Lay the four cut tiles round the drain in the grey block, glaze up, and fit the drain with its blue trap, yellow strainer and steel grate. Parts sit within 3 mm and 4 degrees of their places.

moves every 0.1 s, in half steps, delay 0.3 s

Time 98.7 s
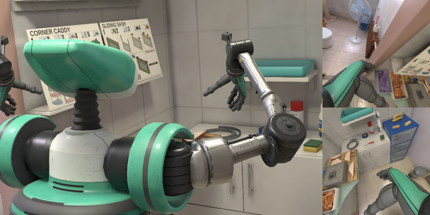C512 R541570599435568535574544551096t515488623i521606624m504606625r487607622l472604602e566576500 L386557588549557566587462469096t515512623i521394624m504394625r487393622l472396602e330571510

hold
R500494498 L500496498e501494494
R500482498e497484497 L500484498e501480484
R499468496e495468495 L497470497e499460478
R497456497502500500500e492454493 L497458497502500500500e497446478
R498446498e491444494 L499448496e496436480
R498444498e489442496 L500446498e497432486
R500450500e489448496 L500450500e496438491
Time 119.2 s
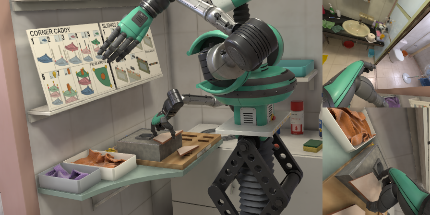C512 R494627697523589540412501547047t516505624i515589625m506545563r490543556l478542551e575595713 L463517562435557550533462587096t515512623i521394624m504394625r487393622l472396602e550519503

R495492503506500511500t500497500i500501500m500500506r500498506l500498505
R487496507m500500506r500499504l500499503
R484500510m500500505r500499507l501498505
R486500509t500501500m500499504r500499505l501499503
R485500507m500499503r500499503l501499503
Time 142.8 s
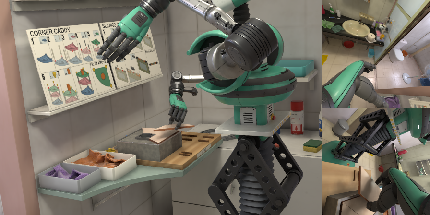C512 R504618701460591486533500406037t515506625i515570625m506545562r490542556l478542551e593574734 L463517562435557550533462587096t515512623i521394624m504394625r487393622l472396602e550519503

R473502506500540500500
R473500506500540500500
R473500508500540500500
R473502508502540500500
R473502508502540500500
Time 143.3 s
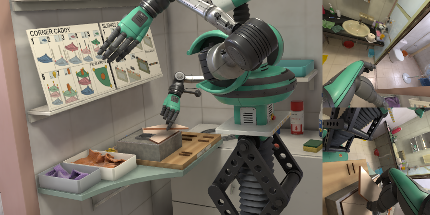C512 R496619703458591500498500400037t515506625i515570625m506545562r490543556l478542551e596574734 L463517562435557550533462587096t515512623i521394624m504394625r487393622l472396602e550519503

R473500506500540500500
R471500506500540502500
R471500506500540502500
R471500508500540500500
R473500508500540500500
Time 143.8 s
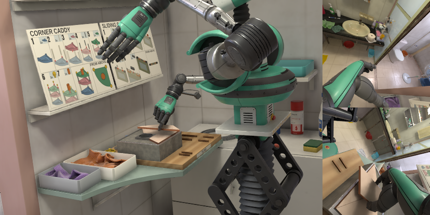C512 R489619706462591516463500407037t515506625i515570625m506545562r490543556l478542551e596575733 L463517562435557550533462587096t515512623i521394624m504394625r487393622l472396602e550519503

R471500508500540500500
R471500506498540500500
R471500508498540500500
R471502508500540500500
R471502508500540500500
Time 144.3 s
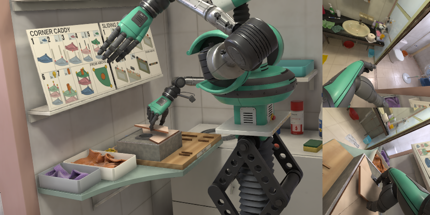C512 R482620708470592527433500426037t515506625i515570625m506545562r490543556l478542551e592579731 L463517562435557550533462587096t515512623i521394624m504394625r487393622l472396602e550519503

R471500506500540500500
R471500508500540500500
R471500508500540500500
R471502508500540502500
R469502509500540502500
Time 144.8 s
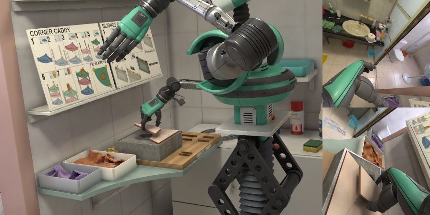C512 R475621711482592535411501454037t515506625i515570625m506545562r490543556l478542551e585585726 L463517562435557550533462587096t515512623i521394624m504394625r487393622l472396602e550519503

R469502509500540500500
R469500509500540500500
R471500508500540500500
R471500508500540500500
R471500510500540502500
